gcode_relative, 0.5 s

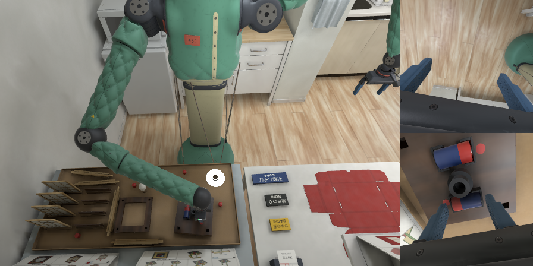R 699 -8 74, 0 -1 -100, -100 7 0, 62. L 150 848 316, 0 0 -100, 0 -100 0, 110. Base. Camera 983 24 1146, -57 -4 -82, -2 100 -3

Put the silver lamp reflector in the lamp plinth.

T1 G91 G1 X-46.5 Y15.9 Z23.6 A0.1 B-0.2 C1.8 S58.0
